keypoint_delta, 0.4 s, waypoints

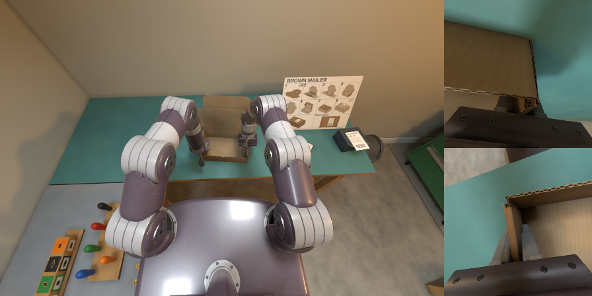R 135 839 456, 5 95 -31, -100 6 5, 18. L -114 836 500, -3 87 50, -100 -6 4, 18. Base. Head -2 60. Camera 1624, 0 86 50, 100 0 0

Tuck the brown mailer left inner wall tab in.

R502511500496500499505500499 L498513500503499499494499500 B500500500 E500499
